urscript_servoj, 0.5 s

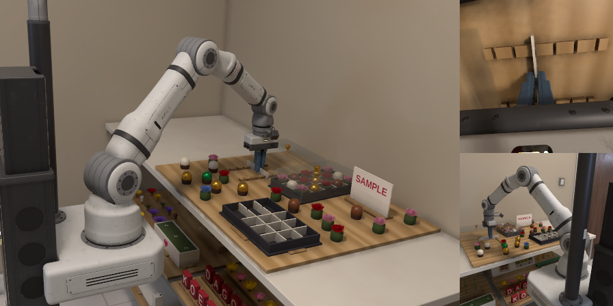R joints -21 40 85 0 55 -69, 631 218 814, 1 0 -100, -100 0 -1, 5. Torso joints 362. Base. Camera -265 -1177 1404, 46 83 -31, 88 -47 6
servoj([-0.3647, 0.6897, 1.4852, 0.0005, 0.9601, -1.2083])
rq_move(244)
set_torso([0.362])
set_base([0.000, 0.000, 0.0000])

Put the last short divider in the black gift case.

servoj([-0.3596, 0.6532, 1.4839, 0.0006, 0.9981, -1.1916])
rq_move(255)
set_base([0.000, 0.000, -0.0002])
